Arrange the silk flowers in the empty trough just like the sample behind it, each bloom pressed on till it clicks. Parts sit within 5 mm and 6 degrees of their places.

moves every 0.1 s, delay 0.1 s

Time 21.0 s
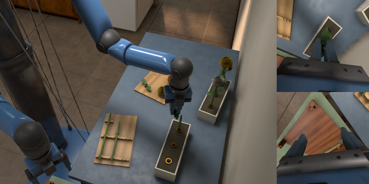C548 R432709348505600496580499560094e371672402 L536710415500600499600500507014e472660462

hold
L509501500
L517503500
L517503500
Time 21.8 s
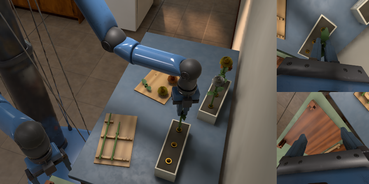C548 R432709348505600496580499560094e371672402 L544713415500600499600501507014e477657461

L499512500
L500516500
L500518500
L500521500
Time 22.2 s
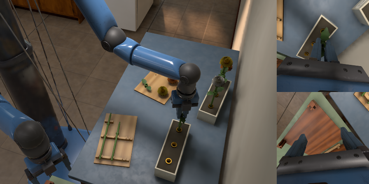C548 R432709348505600496580499560094e371672402 L543719415500600499600500507014e478657460

L500523500
L500520500
L500516500
L499509500
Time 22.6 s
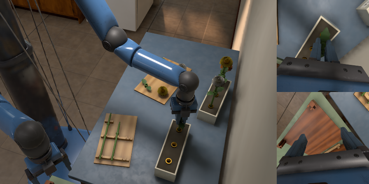C548 R432709348505600496580499560094e371672402 L544728415500600499600500507016e478656460

L499503500499500500507
hold
L500501501500500500500
hold
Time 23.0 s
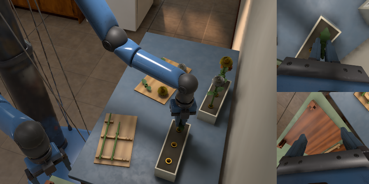C548 R432709348505600496580499560094e371672402 L543730415500600498600500507017e479656460

hold
hold
L499500500500500500515
hold
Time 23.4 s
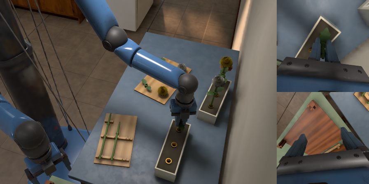C548 R432709348505600496580499560094e371672402 L544730415500600499600500507017e479656460

L500500500
hold
L500494500
L500483500
